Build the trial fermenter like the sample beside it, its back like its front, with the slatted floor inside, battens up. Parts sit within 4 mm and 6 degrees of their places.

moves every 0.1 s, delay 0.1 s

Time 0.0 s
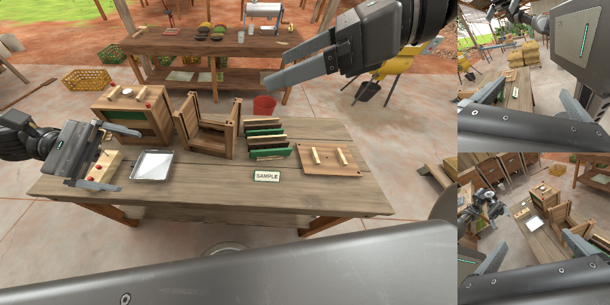C553 R526531318424556533544506590110e633519308 L453569299597522488480536409110e352580256 E492553

hold
B497500504
B490500516
B479499532
L499499496 B469499549
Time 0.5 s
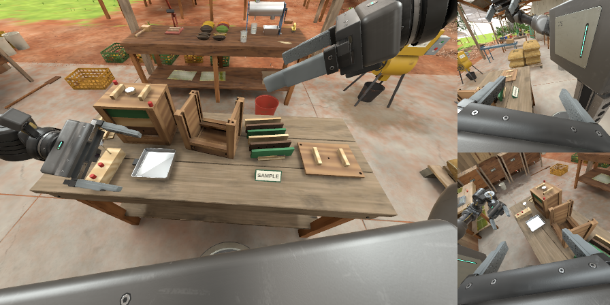C554 R526532318424556533544507589110e634518306 L453569299597522488480536409110e352580257 E492553

R497498494 B460498561
L498499494 B455497569
B451497575
B450497575
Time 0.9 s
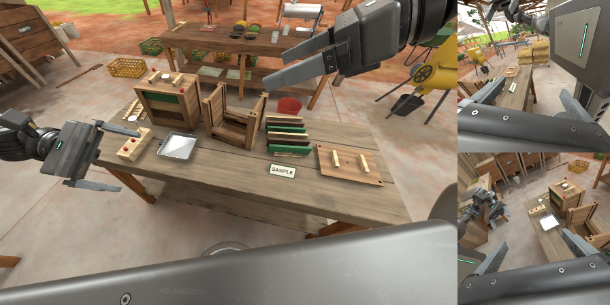C553 R525531318424556533544506590110e635518307 L452569299597522488480536409110e353580262 E492553

B452497571
B458497565
B464498554
L501500503 B473499539
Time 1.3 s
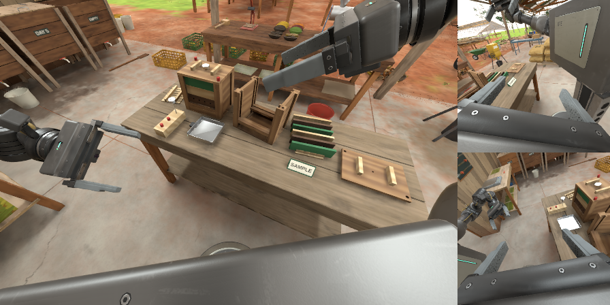C553 R525531319424556534544506590110e634518308 L452569299597522488480536409110e353580261 E492553

R502501504 B483499524
B495500511
L502501504 B504500508
R501501504 L501501504 B511500514
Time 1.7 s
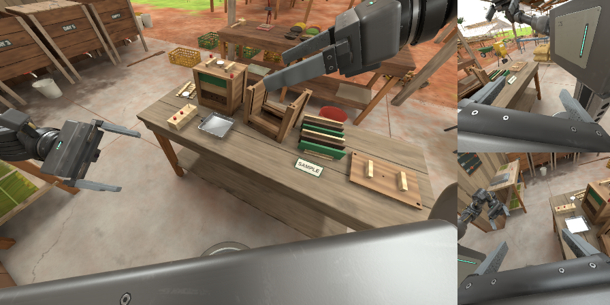C553 R525531319424556534544506590110e633518309 L452569299597522488480536409110e352580256 E492553

B517500527
B524500537
R497500500 L497500499 B530501547
B536501556
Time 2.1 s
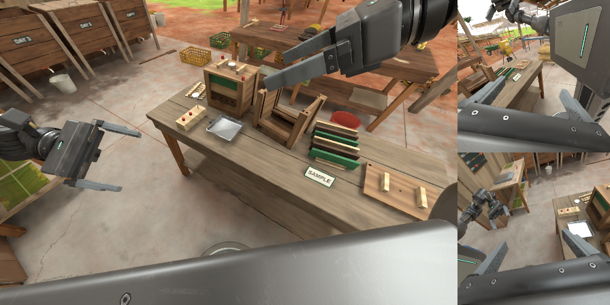C553 R526531319424556534544506590110e634519305 L453569299597522488480536409110e353580257 E492553

B541502564
B546503570
B549503576
R498500500 B553504580
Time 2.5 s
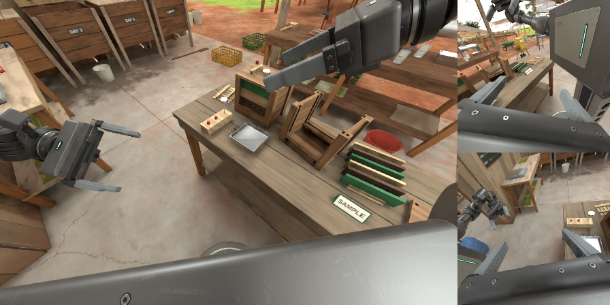C553 R525531319424556533544506590110e635518302 L452569299597522488480536409110e353580257 E492553

B554504582
R498500500 B556504586
B557505586
B557505587
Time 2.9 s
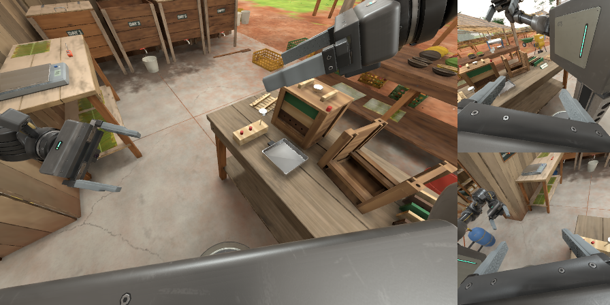C553 R525531319424556533544506590110e635518301 L452569299597522488480536409110e353580257 E492553

B556505584
B553504577
B550504574
B547504570
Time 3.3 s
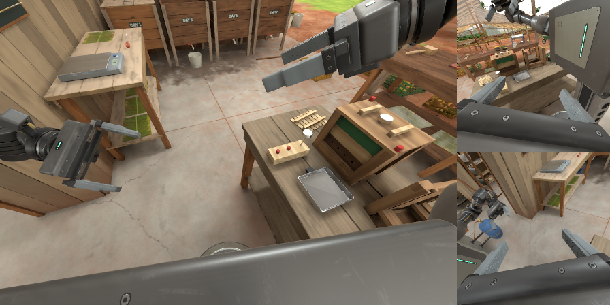C553 R525531319424556533544507590110e635518301 L452569299597522488480536409110e353580256 E492553

B542503562
B537502554
L500500499 B531502547
B525502538
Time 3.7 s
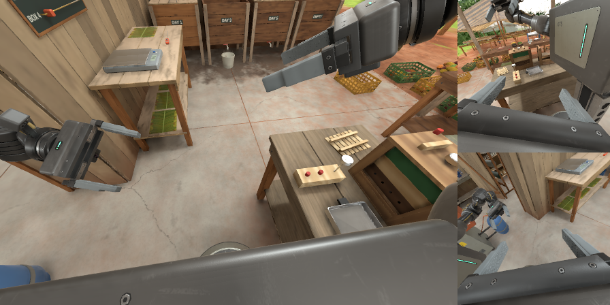C553 R525531318424556533544507590110e634518304 L452569299597522488480536409110e353580256 E492553

R502499497 B519501528
R502499497 L501499498 B513501517
L502499499
B506501495
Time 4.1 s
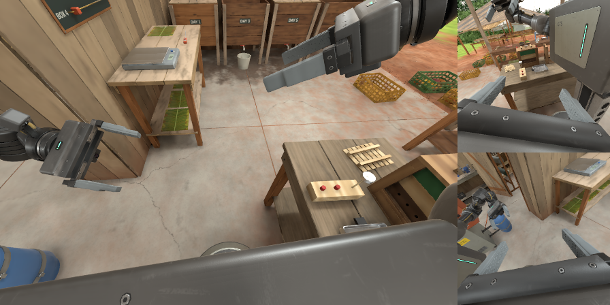C553 R526531318424556533544507590110e633518307 L452569299597522488480536409110e352580255 E492553

B514501479
R501500499 L501500500 B527500461
R501502505 B537499443
L502502508 B544498431
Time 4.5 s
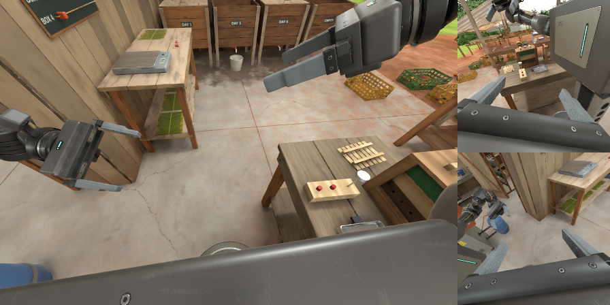C553 R526531319424556534544506590110e632519311 L453569300597522488480537409110e352580252 E492553

B549497424
R503499499 B551497421
R503499498 B548497425
B542497433
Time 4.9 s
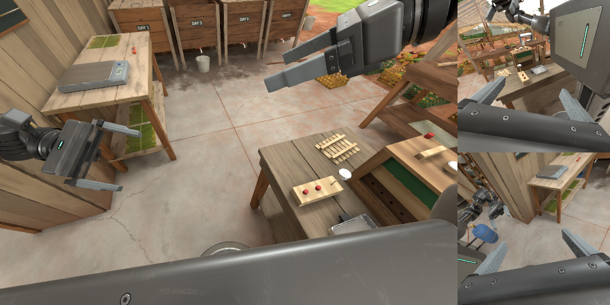C553 R526531318424556533544507590110e631519308 L453569299597522488480536409110e352580250 E492553

B535498443
B525498460
R499499497 B513499479
L499499496
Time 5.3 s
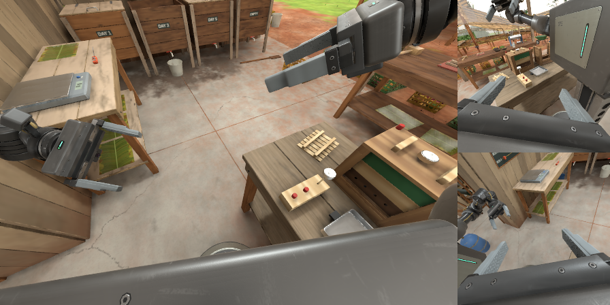C554 R526532318424556533544507590110e632519307 L453569299597522487480535409110e352580252 E492553

L498499495
hold
R499500500
hold
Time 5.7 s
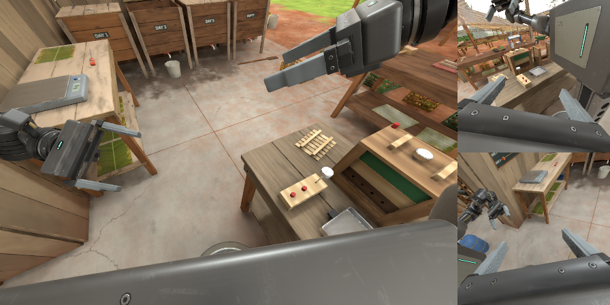C553 R526531319424556534544506590110e633519309 L453569299597522488480536409110e352580257 E492553

hold
hold
hold
hold
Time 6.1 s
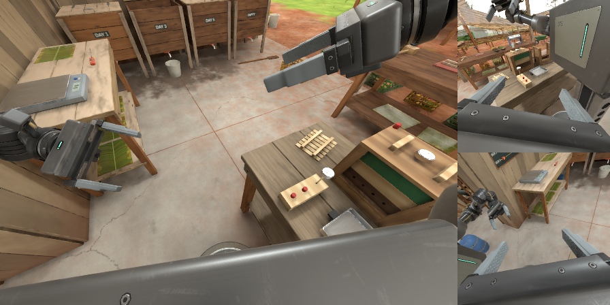C553 R526531318424556533544506590110e633519308 L452569299597522488480536409110e352580256 E492553

hold
E496499
E480496
E451491
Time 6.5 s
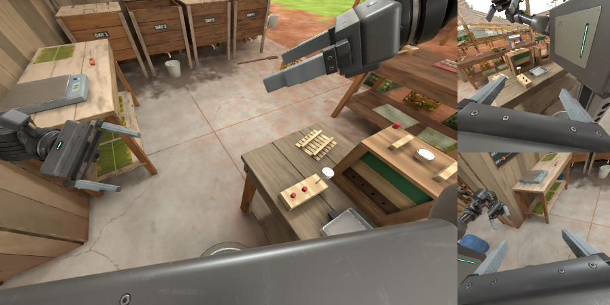C553 R525531319424556533543506590110e633519308 L452569299597522488481536409110e352580254 E492553

E416485
E383479
E360475
E349472
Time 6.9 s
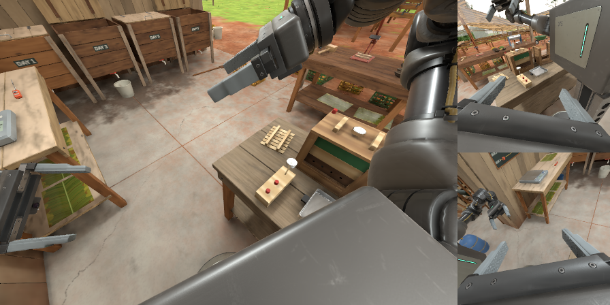C550 R495532320417556505511506599110e600520347 L433570277595522522513536408110e354581201 E472549

E350473
E365475
E392480
E427487
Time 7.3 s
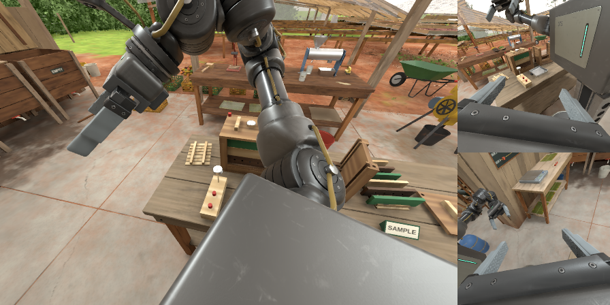C543 R448534298429556457452506588110e518522380 L421572227566522572563536431110e399583120 E438543

hold
hold
hold
hold
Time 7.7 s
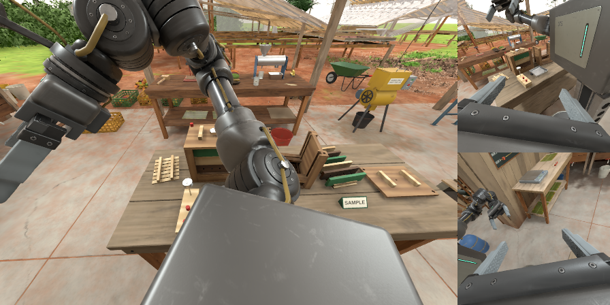C541 R436535286438556444436506577110e490522379 L424572211551522583575536445110e422583101 E427541

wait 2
R500500501
R499500506
R497500513
R494506526
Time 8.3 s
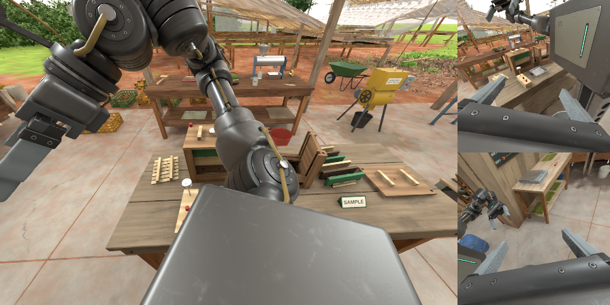C541 R436535287439556444436506577110e490523380 L424572211551522583575536445110e423583101 E427541

R491512537
R488520546
R487525549
R486529550501503499500
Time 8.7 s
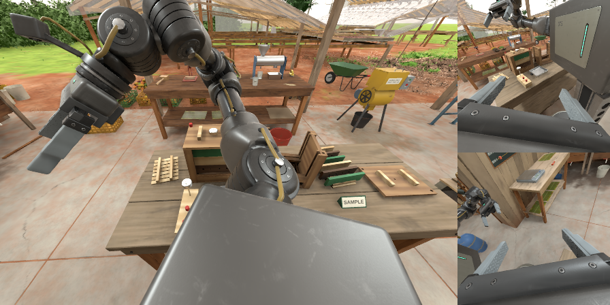C541 R432540302439556444436507577110e499533385 L424572211551522583575536445110e423583101 E427541

R485530549502507499500
R485532547502511498500
R485534547503515497500
R485536549504519495500
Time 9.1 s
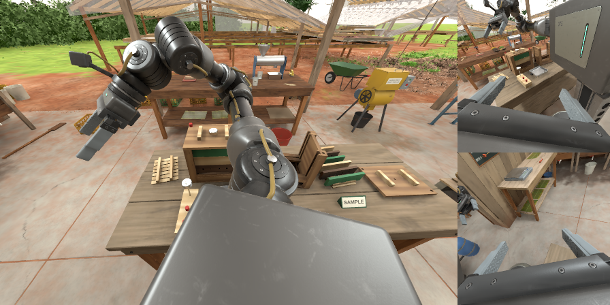C541 R426553321435558451444506583110e511544389 L424572211551522583575536445110e423583101 E427541

R486537550504523494500
R487538548503525493500
R488539548503528493500e500502500
R489540547503529492500e493499499
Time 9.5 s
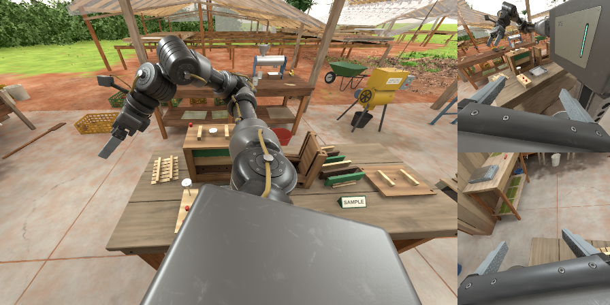C541 R421568341429566476473506596110e515548390 L424572211551522583575536445110e423583101 E427541

R490540546503531491500e488495500
R491541545501532491500e482490497
R492541544500532491500e479487496
R494543543499533490500e475488496
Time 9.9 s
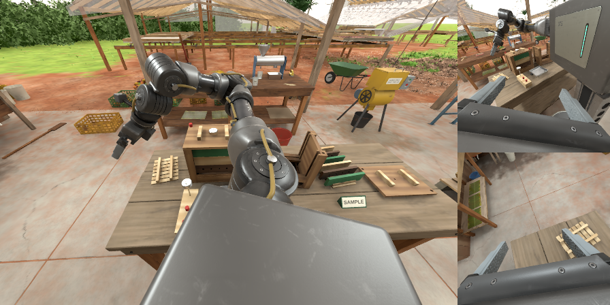C541 R418585360434575507515505599110e511547389 L424572211551522583575536445110e423583101 E427541

R496543542498533490500e471487494
R497544540498533491500e470486493
R497545539497532492500e469485491
R497546537496531493500e466487489
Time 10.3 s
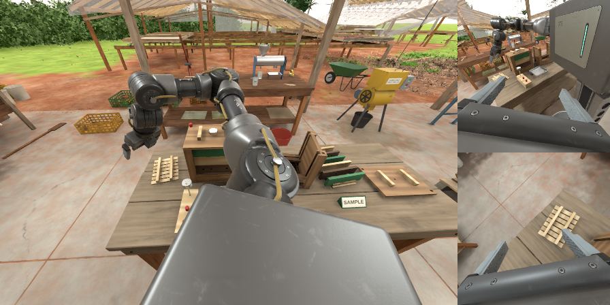C541 R416603376453583529556503583110e501542387 L424573211551522583575536445110e423583101 E427541

R498546536495531493500e466494489
R498547534495529494500e467505490
R498549532495526495500e469514491
R498550529495523497500
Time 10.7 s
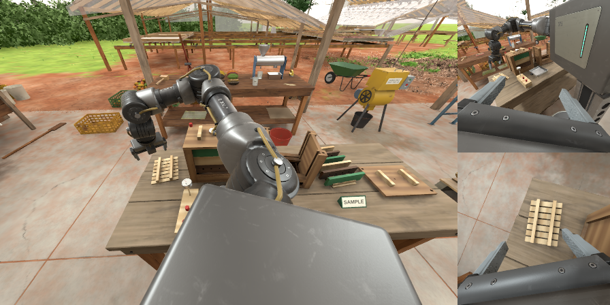C541 R416622391475589538585501553110e489540384 L424572211551522583575536445110e423583101 E427541

R497550527495520498500
R497548524496517498500
R496542519497512499500
R496531513498508500500
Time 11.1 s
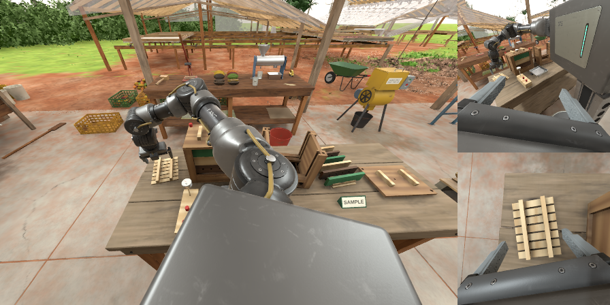C541 R415642401489592537596500529110e479550381 L424572211551522583575536445110e423583101 E427541

R497519507499504500500
R498508503
hold
hold
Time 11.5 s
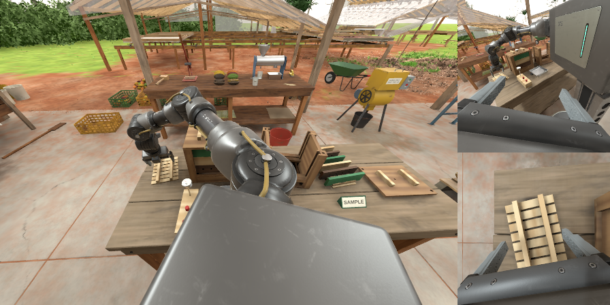C541 R415649404491593536597500524110e474556379 L424572211551522583575536445110e423583101 E427541

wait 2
R499504502
R499510504
R498518508
R497524510500500501500
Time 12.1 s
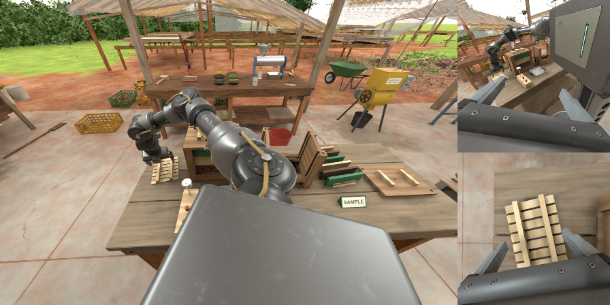C541 R414651405491593537597500525110e474557379 L424572211551522583575536445110e423583101 E427541

R497525511
R498523509
R498517507
R499512504
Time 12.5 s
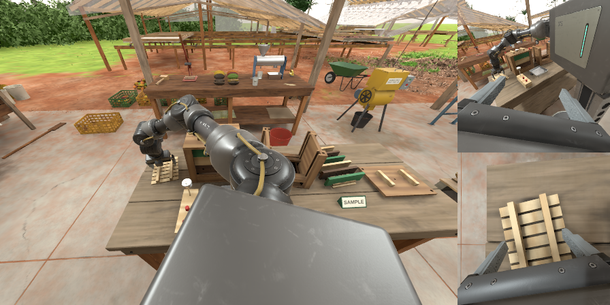C541 R413660409491593536597500524110e472563377 L424572211551522583575536445110e423583101 E427541

R499505502
hold
hold
R501500500500500500460
R500500500500500500460
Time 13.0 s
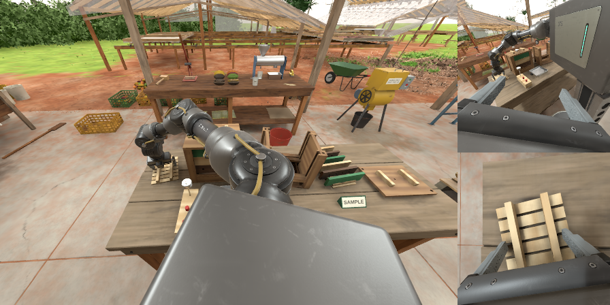C541 R413663410490593536597500525110e471566376 L424572211551522583575536445110e423583101 E427541

R500500500500500500460
R500500500500500500460
R501500500500500500460
R500500500500500500490
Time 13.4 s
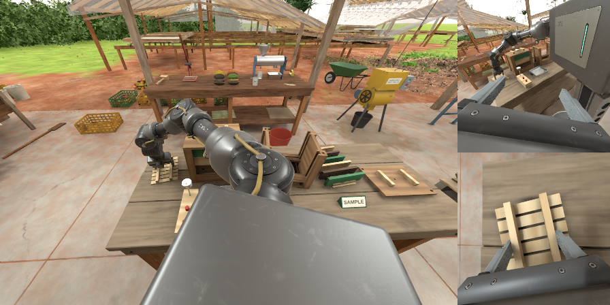C541 R413663410490593536597500525084e471566376 L424572211551522583575536445110e423583101 E427541

R500499500500500500490
R500499500500500500490
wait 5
R500494500
R500486500
R500472498
R500461495
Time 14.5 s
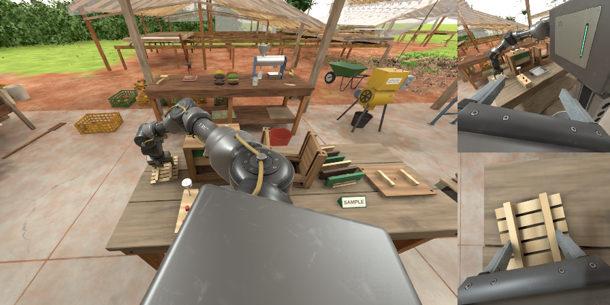C541 R413661410491593537597500525084e471564376 L424572211551522583575536445110e423583101 E427541

R498452488
R497449482
R494449474499498500500
R494452469499496500500
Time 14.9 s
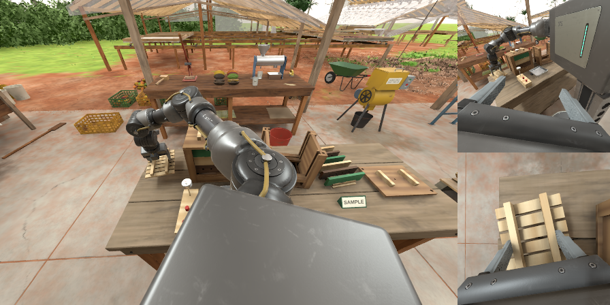C541 R412644406490593537597501525084e474554379 L424572211551522583575536445110e423584101 E427541

R493454465500495500500e498468496
R493458463500494499500e492464491
R491459459500493499500e491461488
R491462457500492500500e491465487
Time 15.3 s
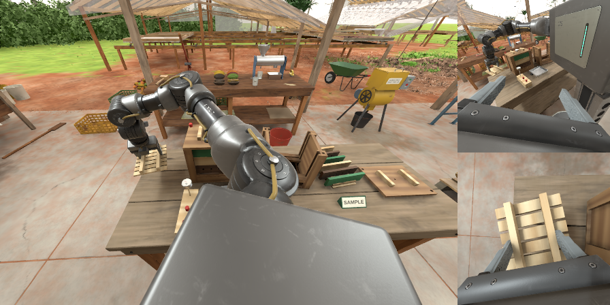C541 R409626393488593536595501531084e474542377 L424573211551522583575536445110e423584101 E427541

R491462455500492500500e492463485
R492464455500492500500e489465482
R492466454499493499500e487462477
R492468453499495499500e487464475
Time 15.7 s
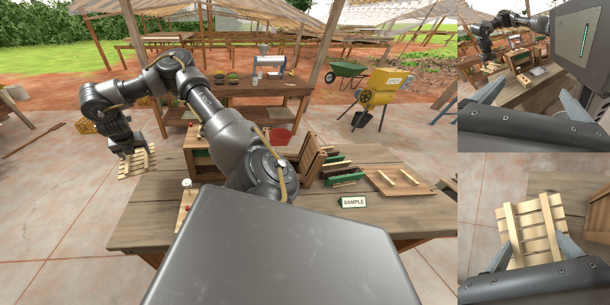C541 R406611376484592534591501541084e471528372 L424572211551522583575536445110e423584101 E427541

R491468453500497500500e485463470
R491469453500498500500e485466468
R491469452e485464463
R492471452e486468462
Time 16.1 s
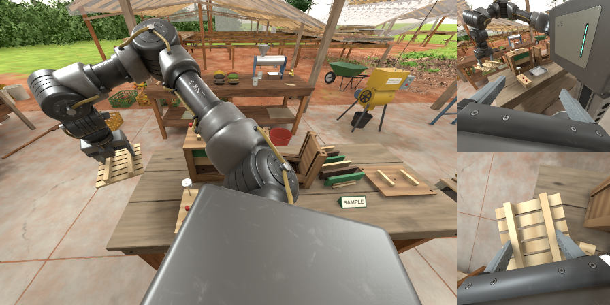C541 R402598358482593533589501546084e465513361 L424573211551522583575536445110e423584101 E427541

R493473455e488473464
R493477459e491475465
R495483471e494481473
R497489482e497488483
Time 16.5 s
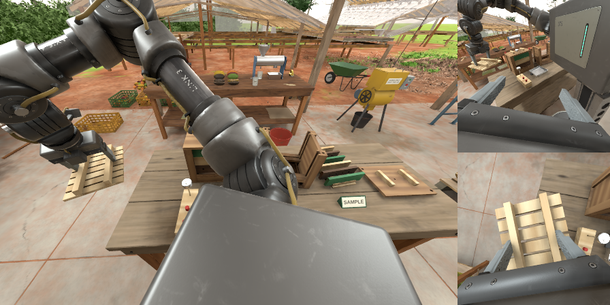C541 R399587340482593533589500546084e460501346 L424572211551522583575536445110e423584101 E427541

R499494492
hold
hold
hold
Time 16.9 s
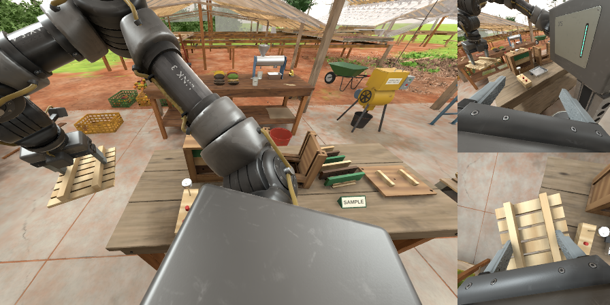C541 R398584335482593533589501546084e459498342 L424572211551522583575536445110e423584101 E427541

hold
B498500503
B492500512
B482500525
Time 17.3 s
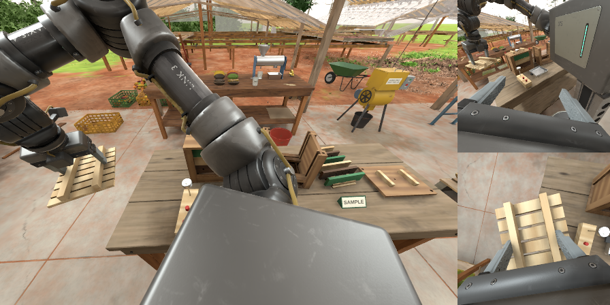C541 R398585335482593533589501546084e459498342 L424573211551522583575536445110e423583101 E427541

R502498497 B472499537
L505499495 B463499544
B455499554
B450498563
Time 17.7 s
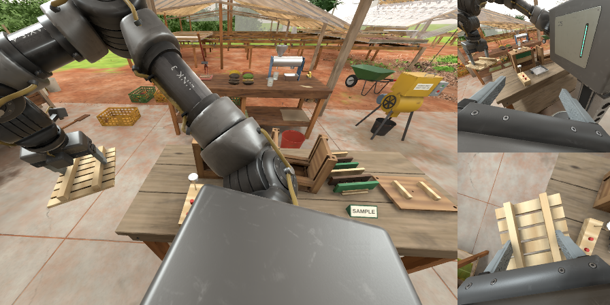C541 R398585335483593533589500546084e460499342 L424573211551522583575536445110e424583101 E427541

R501499501 L502499501 B447497571
B445497576
R500499498 B445497575
B446497574
